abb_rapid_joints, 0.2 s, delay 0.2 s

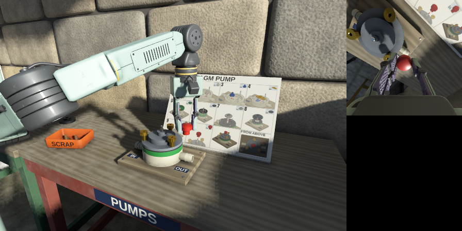R joints 102 110 -77 81 -72 105 123, 513 -464 148, 0 -1 -100, 66 -75 1, 35. Torso joints 560. Base. Camera 7 -710 372, 82 47 -33, 49 -87 -1
MoveAbsJ [102.0,110.2,-77.1,81.5,-72.1,104.7,122.8], vmax, fine, tool0;
g_MoveTo 35.3;
Set_torso [560.0];
Set_base [0.0,0.0,0.0];

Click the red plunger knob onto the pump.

MoveAbsJ [105.1,111.4,-70.1,93.8,-66.4,107.1,134.9], vmax, fine, tool0;
g_MoveTo 24.4;
Set_torso [561.1];
Set_base [0.0,-0.1,0.0];
